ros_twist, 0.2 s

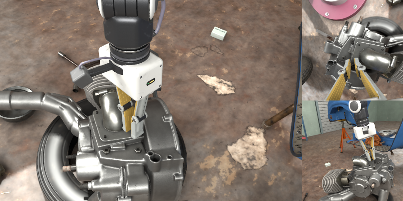R 357 -309 344, -15 -8 -99, 75 64 -17, 13. Camera 24 -275 871, 60 -11 -79, -4 -99 10

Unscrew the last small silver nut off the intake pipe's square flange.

twist: {linear: {x: 0.003, y: 0.002, z: -0.001}, angular: {x: 0.02, y: -0.02, z: 0.00}}
gripper: {position: 0.007}
